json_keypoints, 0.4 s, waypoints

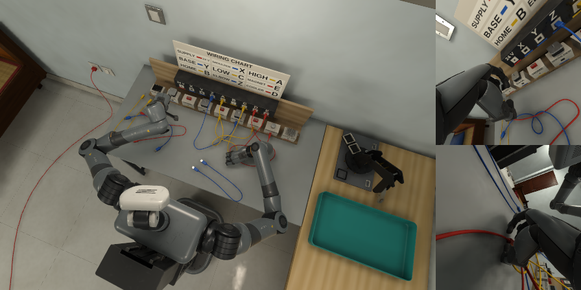R 486 -94 804, 20 50 -84, -81 56 14, 12, tips 17 26 107, 26 67 109, 6 44 75, -13 40 67. L 530 296 1007, 1 21 -98, -96 -27 -7, 16, tips 17 -24 108, 26 -69 109, 6 -44 74, -13 -40 66. Base. Camera 95 -193 2108, 31 14 -94, 41 -91 0
{"right": {"points": [461.9, -153.4, 905.4, 499.4, -103.1, 801.9, 473.1, -84.9, 806.2], "thumb": [17.4, 26.3, 107.2], "index": [25.8, 66.6, 109.0], "middle": [5.6, 43.8, 74.6], "ring": [-13.1, 40.0, 66.8]}, "left": {"points": [528.4, 270.9, 1124.1, 512.4, 291.4, 1005.6, 546.7, 301.2, 1008.0], "thumb": [17.4, -24.2, 107.9], "index": [26.0, -68.9, 109.1], "middle": [5.6, -44.2, 74.5], "ring": [-13.1, -40.2, 66.2]}, "base": [0.0, 0.0, 0.000]}

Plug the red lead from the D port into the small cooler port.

{"right": {"points": [465.6, -146.2, 903.3, 503.4, -96.2, 799.6, 476.3, -77.3, 804.2], "thumb": [17.2, 24.7, 107.4], "index": [25.8, 67.2, 109.5], "middle": [5.6, 43.8, 75.4], "ring": [-13.1, 40.0, 67.3]}, "left": {"points": [529.2, 270.5, 1123.9, 513.3, 291.0, 1005.4, 547.3, 300.7, 1007.9], "thumb": [17.5, -23.8, 107.4], "index": [26.0, -69.8, 108.8], "ring": [-13.3, -40.4, 66.1]}}
